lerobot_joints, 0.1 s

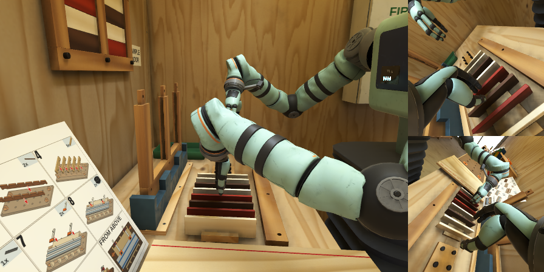R joints 32 40 -11 110 112 -112 5, 432 -187 191, 0 0 -100, 26 97 0, 55, tips 13 5 104, 18 73 105, 4 73 105. L joints 41 17 -28 85 93 -100 -18, 462 26 87, 0 0 -100, 0 100 0, 15, tips 13 -26 105, 18 -53 105, 4 -53 105. Torso joints 316. Base. Camera 451 593 353, 9 -97 -24, -100 -9 -1
{"right_j1.pos": 32.0, "right_j2.pos": 40.2, "right_j3.pos": -11.3, "right_j4.pos": 110.2, "right_j5.pos": 112.2, "right_j6.pos": -112.1, "right_j7.pos": 4.5, "right_grip.pos": 68, "right_thumb_x.pos": 12.9, "right_thumb_y.pos": 5.4, "right_thumb_z.pos": 104.2, "right_index_x.pos": 18.0, "right_index_y.pos": 72.6, "right_index_z.pos": 105.2, "right_middle_x.pos": 3.5, "right_middle_y.pos": 73.1, "right_middle_z.pos": 105.2, "left_j1.pos": 41.0, "left_j2.pos": 17.1, "left_j3.pos": -28.4, "left_j4.pos": 84.7, "left_j5.pos": 92.9, "left_j6.pos": -99.8, "left_j7.pos": -17.8, "left_grip.pos": 18, "left_thumb_x.pos": 12.8, "left_thumb_y.pos": -25.6, "left_thumb_z.pos": 104.6, "left_index_x.pos": 17.5, "left_index_y.pos": -52.7, "left_index_z.pos": 105.1, "left_middle_x.pos": 3.6, "left_middle_y.pos": -53.1, "left_middle_z.pos": 105.3, "t1.pos": 316.2, "forward.pos": 0.0, "left.pos": 0.0, "turn_left.pos": 0.0}

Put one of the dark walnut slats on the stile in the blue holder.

{"right_j1.pos": 32.1, "right_j2.pos": 40.2, "right_j3.pos": -11.3, "right_j4.pos": 110.2, "right_j5.pos": 112.2, "right_j6.pos": -112.1, "right_j7.pos": 4.5, "right_grip.pos": 57, "right_thumb_x.pos": 12.9, "right_thumb_y.pos": 12.4, "right_thumb_z.pos": 104.2, "right_index_x.pos": 18.0, "right_index_y.pos": 66.6, "right_index_z.pos": 105.2, "right_middle_x.pos": 3.5, "right_middle_y.pos": 67.1, "right_middle_z.pos": 105.2, "left_j1.pos": 40.4, "left_j2.pos": 16.8, "left_j3.pos": -28.4, "left_j4.pos": 83.7, "left_j5.pos": 92.1, "left_j6.pos": -98.9, "left_j7.pos": -19.4, "left_grip.pos": 19, "left_thumb_x.pos": 12.6, "left_thumb_y.pos": -25.1, "left_thumb_z.pos": 104.7, "left_index_x.pos": 17.3, "left_index_y.pos": -53.5, "left_index_z.pos": 105.5, "left_middle_x.pos": 3.8, "left_middle_y.pos": -53.3, "left_middle_z.pos": 105.5, "t1.pos": 316.2, "forward.pos": 0.1, "left.pos": 0.0, "turn_left.pos": 0.0}
